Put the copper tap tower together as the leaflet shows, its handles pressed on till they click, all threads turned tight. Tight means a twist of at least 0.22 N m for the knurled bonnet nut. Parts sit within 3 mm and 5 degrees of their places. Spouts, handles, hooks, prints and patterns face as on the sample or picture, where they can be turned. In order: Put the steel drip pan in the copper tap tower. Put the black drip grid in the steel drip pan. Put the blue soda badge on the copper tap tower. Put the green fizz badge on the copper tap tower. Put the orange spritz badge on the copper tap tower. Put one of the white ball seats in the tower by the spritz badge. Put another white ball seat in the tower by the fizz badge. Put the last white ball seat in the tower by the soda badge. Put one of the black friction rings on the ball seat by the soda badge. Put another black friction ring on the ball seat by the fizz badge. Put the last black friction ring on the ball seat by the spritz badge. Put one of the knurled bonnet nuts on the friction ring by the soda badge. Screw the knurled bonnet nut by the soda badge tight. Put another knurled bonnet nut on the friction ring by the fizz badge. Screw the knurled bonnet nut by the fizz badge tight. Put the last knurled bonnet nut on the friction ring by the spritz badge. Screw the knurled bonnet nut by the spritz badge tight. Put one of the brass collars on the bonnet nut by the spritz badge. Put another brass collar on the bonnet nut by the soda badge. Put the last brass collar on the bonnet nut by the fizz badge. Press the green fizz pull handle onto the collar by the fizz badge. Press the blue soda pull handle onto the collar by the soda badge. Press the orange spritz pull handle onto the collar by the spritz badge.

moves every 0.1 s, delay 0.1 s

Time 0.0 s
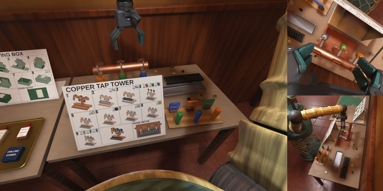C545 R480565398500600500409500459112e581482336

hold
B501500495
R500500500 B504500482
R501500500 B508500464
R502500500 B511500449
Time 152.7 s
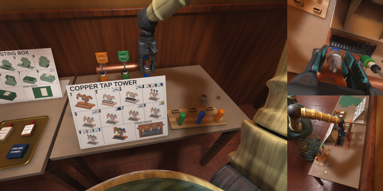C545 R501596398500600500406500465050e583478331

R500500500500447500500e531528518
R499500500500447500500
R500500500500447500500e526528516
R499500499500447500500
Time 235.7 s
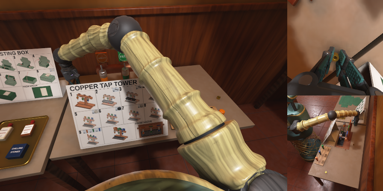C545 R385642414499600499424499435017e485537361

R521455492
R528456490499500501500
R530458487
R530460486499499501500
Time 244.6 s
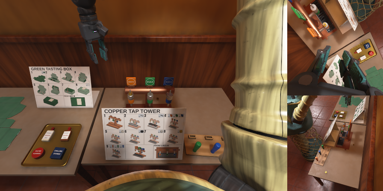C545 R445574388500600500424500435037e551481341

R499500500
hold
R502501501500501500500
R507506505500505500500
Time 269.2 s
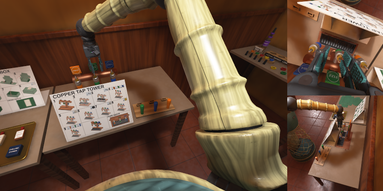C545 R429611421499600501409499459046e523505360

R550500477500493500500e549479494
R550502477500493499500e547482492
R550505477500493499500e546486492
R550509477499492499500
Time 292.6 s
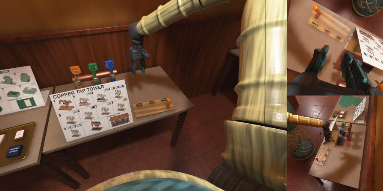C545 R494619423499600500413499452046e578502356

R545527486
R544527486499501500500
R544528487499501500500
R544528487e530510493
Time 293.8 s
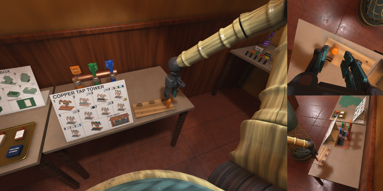C545 R543656409500600500411500455046e607515351

hold
hold
R500499500
R500501500
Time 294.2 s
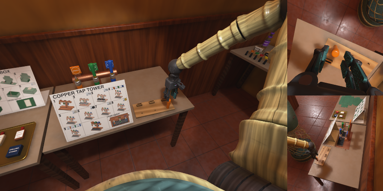C545 R543658409500600500411500455046e607515352

R499506500e501506503
R499511499500501500500
R500515500
R500517500
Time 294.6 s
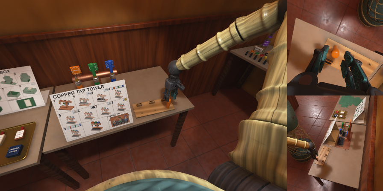C545 R543661409500600500410500456046e606517354

R500518500
R500518500
R500516499e497509507
R499512499
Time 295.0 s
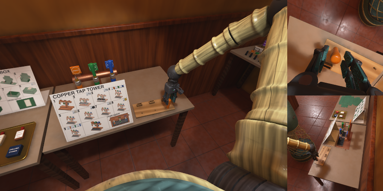C545 R543669409500600500410500456046e603521357

hold
hold
R500499499500500500460
R500500499500500500460
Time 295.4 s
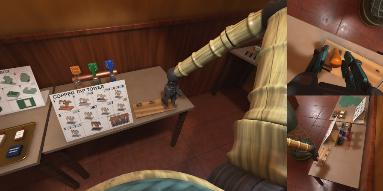C545 R543671409500600500410500456046e603522358

R500500500500500500460
R500500500500500500472
hold
hold
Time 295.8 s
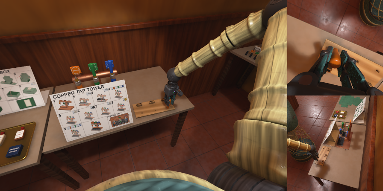C545 R543671409500600500410500456024e603522358

R500492500
R499482501
R495472501e506486489
R488466502e502485490
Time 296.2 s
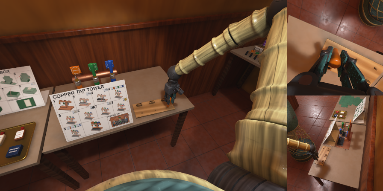C545 R543665409500600500410500456024e605518355

R475463505e491483494
R463463507501499499500e480482499
R457465508
R455467508501499500500
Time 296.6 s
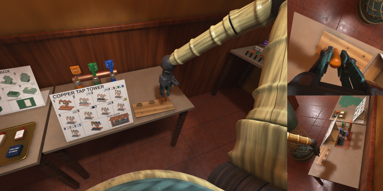C545 R529649412501600501411501455024e598510354

R454469508
R453470509501499500500e471489505
R453471509e471490505
R453471508e470490504
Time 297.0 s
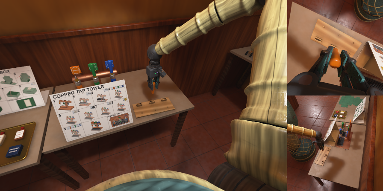C545 R508636416501600502411502454024e584505356

R453470507501499500500e469490503
R452471507e468491502
R451473506e467492502
R451474505501500500500e467494502
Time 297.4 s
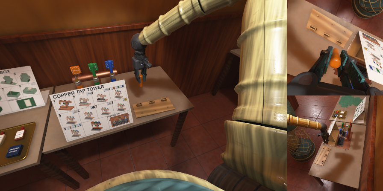C545 R487623418502600503412503453024e570501357

R451474504501499500500
R450475502
R449476500
R448478499e465498501
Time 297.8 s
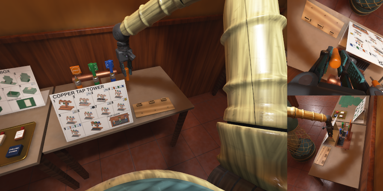C545 R465613419502600503412503452024e553498357

R448480497e465501501
R448481496500499501500e463501500
R448483495e461502499
R447483495e460504499
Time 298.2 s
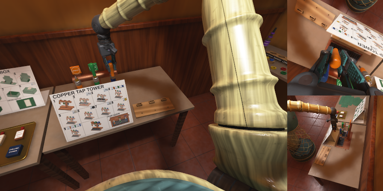C545 R442604417501600503413503452024e537499357

R446485495499499500500e459507499
R446488496e457510499
R446491498e456513499
R445494499500499501500
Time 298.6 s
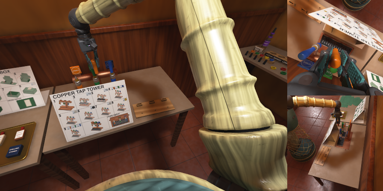C545 R419599416502600501413502451024e517504357

R444497501499499502500
R445501503
R451506504
R459509504500499501500e463529500
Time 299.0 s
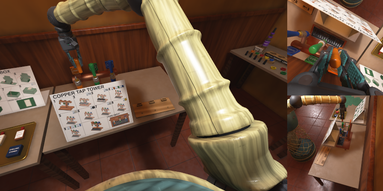C545 R396600416501600500413500450024e496514355

R474511503e478523502
R489512502
R498507501
hold
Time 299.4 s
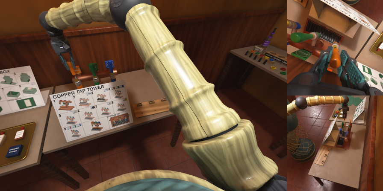C545 R388604417500600500414499449024e490521356

hold
hold
R500505500
R500511500
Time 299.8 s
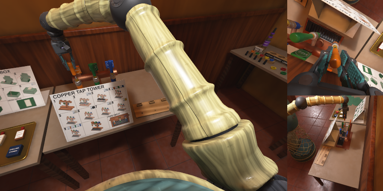C545 R388605417500600500414499449024e490521356

R500515500
R500515500
R500514500
R500514499
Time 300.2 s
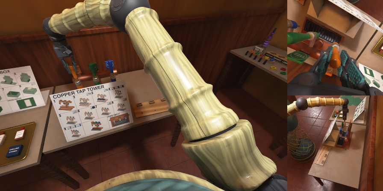C545 R388611417500600500414499449024e489524357

R500513499
R500514500
R500519500
R500523500
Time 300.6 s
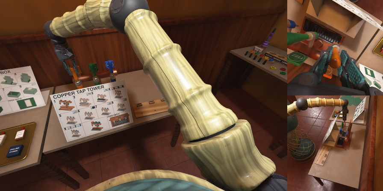C544 R388613418499600500414499449025e488525358

R500523500
hold
hold
hold
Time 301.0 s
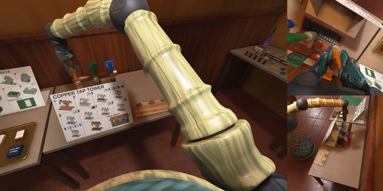C544 R388615418499600500414499449024e488525358

R500510500
R500505500
R500501500e502502502
R500498500
R500497500
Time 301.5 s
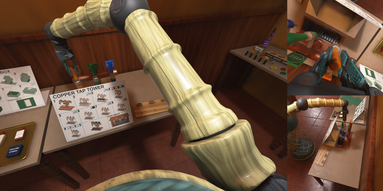C545 R388614417499600500414499449024e490525358

hold
hold
R500498500
R500499500500500500522
hold
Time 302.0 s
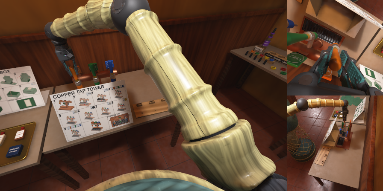C545 R388614417499600500414499449027e490525358

hold
R500501499499500499500
hold
hold
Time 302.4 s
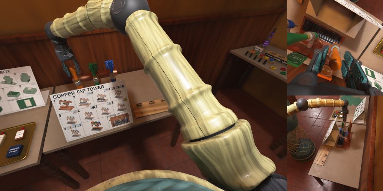C545 R388614417500600499414499449046e489525358

hold
R500490500
R500480500
R500470500
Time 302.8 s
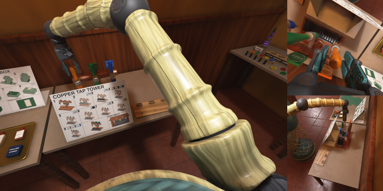C545 R388610417500600499414499449046e489524357

R501466498
R503466493
R506471485500500500504e512479494
R510473473e519471492
